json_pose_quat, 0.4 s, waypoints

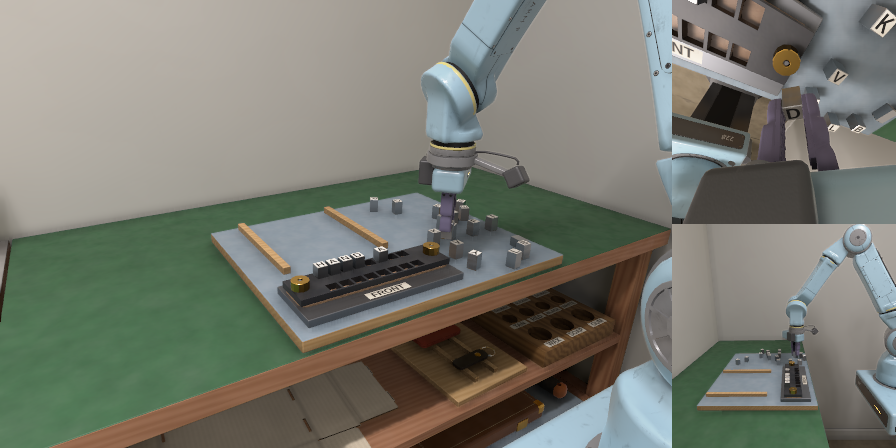R 457 -80 100, 0 -1 -100, 63 -78 1, 15. Camera -37 391 363, 81 -46 -37, -50 -87 0
{"arm": {"position": [0.457, -0.080, 0.100], "rotation": [0.004, 0.942, 0.335, 0.001], "gripper": 0.015}}

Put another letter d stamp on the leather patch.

{"arm": {"position": [0.461, 0.026, 0.097], "rotation": [0.003, 0.997, 0.079, 0.002], "gripper": 0.009}}
